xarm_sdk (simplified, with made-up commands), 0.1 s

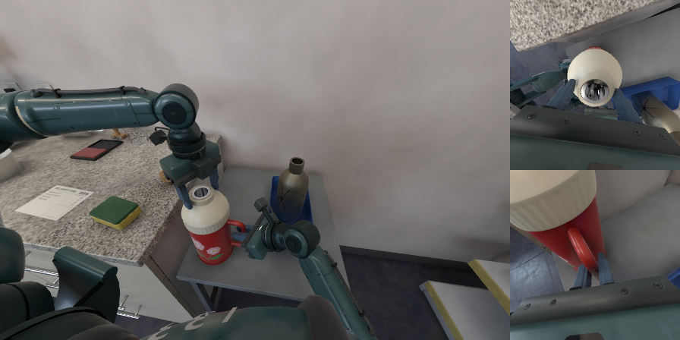R 365 160 100, 18 80 -58, 97 -22 0, 13. L 348 239 254, 0 0 -100, 94 -35 0, 69. Base. Head 18 38. Camera 111 27 554, 75 24 -62, 31 -95 0
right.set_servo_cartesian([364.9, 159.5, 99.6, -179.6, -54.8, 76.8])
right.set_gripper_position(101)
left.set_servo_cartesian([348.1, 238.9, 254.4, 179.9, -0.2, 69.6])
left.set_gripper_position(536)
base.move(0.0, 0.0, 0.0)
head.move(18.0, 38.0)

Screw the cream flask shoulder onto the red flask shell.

right.set_servo_cartesian([365.0, 159.7, 99.5, -179.0, -54.8, 76.3])
right.set_gripper_position(2)
left.set_servo_cartesian([348.4, 238.9, 254.4, 179.9, -0.2, 69.5])
left.set_gripper_position(343)
base.move(0.0, -0.1, 0.0)
